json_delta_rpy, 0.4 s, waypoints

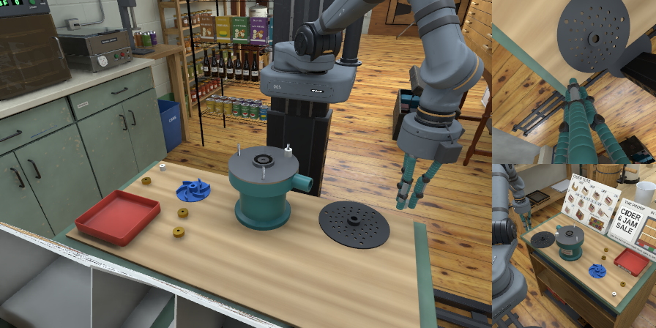R 451 377 900, -1 -1 -100, 0 -100 1, 16. Base. Camera 1078 254 1334, -78 -34 -52, -38 92 -2

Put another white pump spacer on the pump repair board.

{"arm": {"position": {"x": -4.2, "y": 11.5, "z": -56.7}, "rotation": {"roll": 0.7, "pitch": -0.4, "yaw": 0.0}, "grip": 0.08}}
